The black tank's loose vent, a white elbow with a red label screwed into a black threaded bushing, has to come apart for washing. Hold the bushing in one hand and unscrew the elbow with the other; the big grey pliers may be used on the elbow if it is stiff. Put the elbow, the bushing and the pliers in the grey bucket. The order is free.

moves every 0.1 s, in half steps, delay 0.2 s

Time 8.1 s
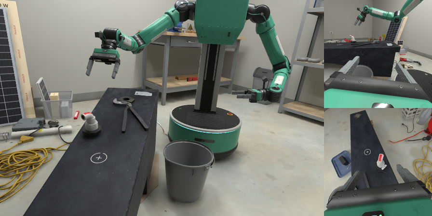C519 R434550482488578438402498517110e459520607 L609579543401509508509509599110e710547613

R500542502e501542496 L500544502e498544498
R500540502e501542496 L500540502e498542498
R502540500e501542496 L500540500e500542498
R502538500e501542496 L502540500e500544498
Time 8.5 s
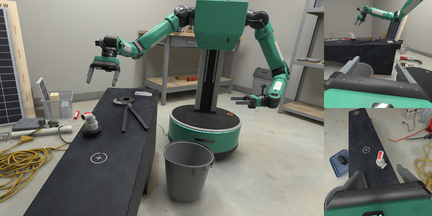C519 R434559482488578438402498517110e459529607 L609588543401509508509509599110e710556613

R500540502e502544498 L502542500e500544498
R500540502e502542498 L500540502e500544498
R500536502e501542496 L500536502e502542498
R500526502e499538496 L500530502e504540499
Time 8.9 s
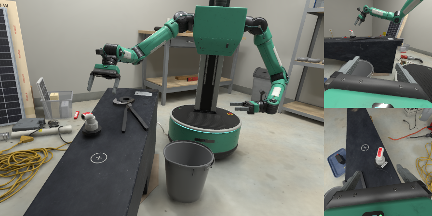C519 R434568482488578438402498517110e459538607 L609597542401509508509509599110e710565613

R502516502e499528496 L500520502e502530500
R502508500e499514496 L500510500e500516498
L502502500
R500500502
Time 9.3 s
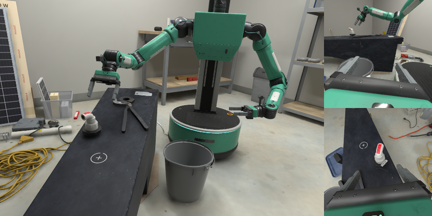C519 R434575482488578438402498517110e459546607 L609603543401509508509509599110e711573614

hold
hold
hold
R496514486498500500466
R489532471
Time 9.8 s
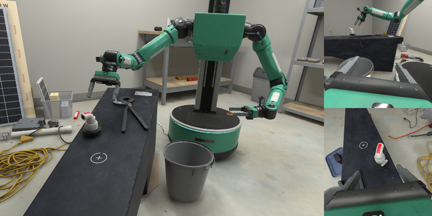C519 R434575482488578438402498517110e458547607 L609604542401509508509509599110e711573613

R486544462496500503500
R483546458494500503500
R485548458494502503500
R488544459
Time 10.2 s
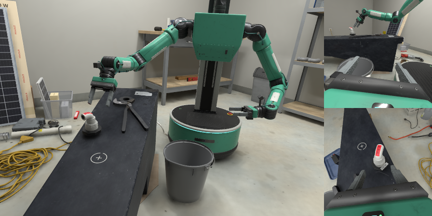C519 R431582476487576437402498517076e461547602 L609604542401509508509509599110e711573613

R488536465
R489530471498500500500
R494530473
R496530474
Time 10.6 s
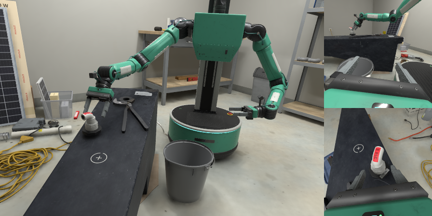C519 R428592468487575435402498518076e467546592 L609604542401509508509509599110e711573613

R496526474
R495522479
R498512486
hold
